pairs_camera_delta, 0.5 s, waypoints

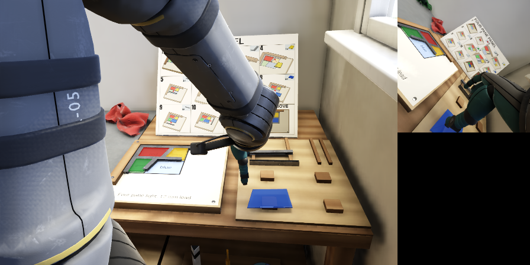R 85 61 582, 15 80 58, 5 -59 81, 47, tips 12 -2 103, 13 80 104, 5 37 62. Base. Camera 1269, -7 -90 -44

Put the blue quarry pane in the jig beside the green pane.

position x=+47 y=+31 z=-17 rotation rx=-1.0 ry=+0.6 rz=-0.6 grip=+1 thumb thumb_x=+1 thumb_y=-1 thumb_z=+0 index index_x=+0 index_y=-1 index_z=-1 middle middle_x=+0 middle_y=+0 middle_z=+0 | base forward=+0 left=+0 turn_left=+0.0
